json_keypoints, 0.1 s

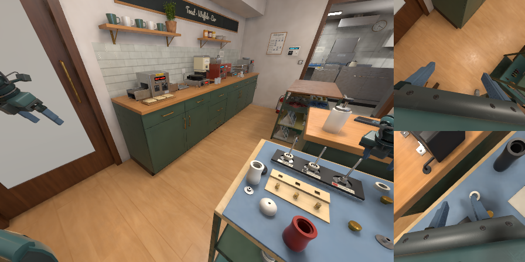R 620 -566 963, 26 -43 -86, -84 -54 1, 52. L 444 695 1084, 39 0 -92, 3 -100 1, 110. Base. Camera 117 19 1311, 84 18 -51, 21 -98 0
{"right": {"points": [588.3, -515.1, 1066.6, 650.2, -546.7, 962.4, 589.9, -585.7, 963.1]}, "left": {"points": [397.8, 694.7, 1194.7, 446.4, 630.1, 1084.8, 442.1, 760.1, 1083.4]}, "base": [0.0, 0.0, 0.000]}

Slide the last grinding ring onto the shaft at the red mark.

{"right": {"points": [567.5, -548.9, 1036.3, 628.7, -576.5, 930.6, 569.4, -617.0, 931.3]}, "left": {"points": [397.7, 694.7, 1194.4, 446.3, 630.2, 1084.4, 442.0, 760.1, 1083.1]}, "base": [-0.1, 0.0, 0.000]}
